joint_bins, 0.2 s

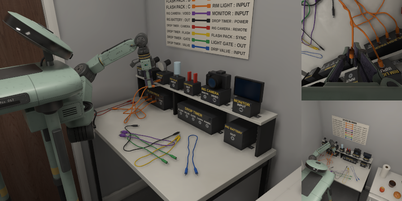R joints -69 114 62 93 -117 -108 -6, 672 112 210, 10 -6 -99, 50 86 0, 12. Torso joints 574. Base. Camera -27 -970 630, 50 78 -37, 83 -56 -6

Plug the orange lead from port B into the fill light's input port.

109 127 127 121 132 124 126 1 128 128 128 128
